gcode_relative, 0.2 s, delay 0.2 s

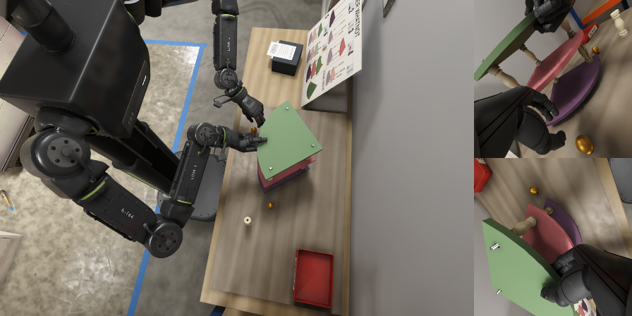R 463 -3 233, 95 30 2, 2 1 -100, 12, tips 12 27 105, 20 52 105, 5 51 105, -9 36 47, -18 35 42. L 413 132 100, 18 -9 -98, -87 45 -20, 25, tips 13 -24 103, 19 -61 105, 5 -61 104, -8 -34 55, -18 -33 50. Base. Camera 491 -308 941, -14 32 -94, 98 17 -8

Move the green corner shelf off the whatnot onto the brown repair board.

T1 G91 G1 X0.9 Y0.7 Z0.1 A0.1 B-0.9 C-1.5 S23.3
T1 M100 (ring) 0.0 -1.5 3.8
T1 M100 (little) 0.4 -0.4 2.6
T2 G91 G1 X12.9 Y-6.7 Z36.9 A-7.6 B-13.9 C1.1 S37.0
